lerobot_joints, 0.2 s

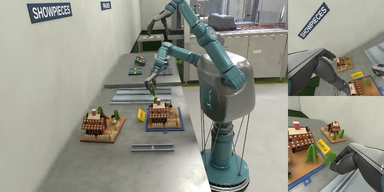R joints 128 48 -114 119 74 -41 77, 527 -96 110, -7 40 -91, 98 21 2, 0, tips 15 37 124, 16 54 126, 6 44 66. L joints 159 -20 -43 7 50 -109 26, 496 9 525, 6 0 -100, -100 0 -6, 96, tips 15 12 123, 21 -106 124, 4 -106 125. Torso joints 203. Base. Camera 870 1357 711, -17 -90 -39, -98 21 -6
{"right_j1.pos": 127.8, "right_j2.pos": 48.1, "right_j3.pos": -114.0, "right_j4.pos": 119.0, "right_j5.pos": 73.9, "right_j6.pos": -40.8, "right_j7.pos": 77.5, "right_grip.pos": 0, "right_thumb_x.pos": 14.9, "right_thumb_y.pos": 37.4, "right_thumb_z.pos": 124.3, "right_index_x.pos": 16.2, "right_index_y.pos": 53.9, "right_index_z.pos": 125.9, "right_middle_x.pos": 6.1, "right_middle_y.pos": 43.5, "right_middle_z.pos": 65.7, "left_j1.pos": 159.1, "left_j2.pos": -19.6, "left_j3.pos": -42.9, "left_j4.pos": 6.9, "left_j5.pos": 49.8, "left_j6.pos": -109.3, "left_j7.pos": 25.7, "left_grip.pos": 100, "left_thumb_x.pos": 15.2, "left_thumb_y.pos": 12.0, "left_thumb_z.pos": 123.1, "left_index_x.pos": 21.2, "left_index_y.pos": -105.7, "left_index_z.pos": 124.2, "left_middle_x.pos": 4.1, "left_middle_y.pos": -106.2, "left_middle_z.pos": 125.3, "t1.pos": 203.4, "forward.pos": 0.0, "left.pos": 0.0, "turn_left.pos": 0.0}

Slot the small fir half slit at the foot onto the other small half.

{"right_j1.pos": 127.2, "right_j2.pos": 46.1, "right_j3.pos": -113.0, "right_j4.pos": 117.0, "right_j5.pos": 83.6, "right_j6.pos": -37.0, "right_j7.pos": 63.2, "right_grip.pos": 0, "right_thumb_x.pos": 15.2, "right_thumb_y.pos": 44.6, "right_thumb_z.pos": 122.3, "right_index_x.pos": 17.5, "right_index_y.pos": 47.6, "right_index_z.pos": 123.3, "right_middle_x.pos": 6.5, "right_middle_y.pos": 43.5, "right_middle_z.pos": 66.3, "left_j1.pos": 159.2, "left_j2.pos": -19.7, "left_j3.pos": -42.9, "left_j4.pos": 6.7, "left_j5.pos": 49.8, "left_j6.pos": -109.2, "left_j7.pos": 25.6, "left_grip.pos": 100, "left_thumb_x.pos": 15.2, "left_thumb_y.pos": 12.0, "left_thumb_z.pos": 123.1, "left_index_x.pos": 21.2, "left_index_y.pos": -105.7, "left_index_z.pos": 124.2, "left_middle_x.pos": 4.1, "left_middle_y.pos": -106.2, "left_middle_z.pos": 125.3, "t1.pos": 203.5, "forward.pos": 0.1, "left.pos": 0.1, "turn_left.pos": 0.0}
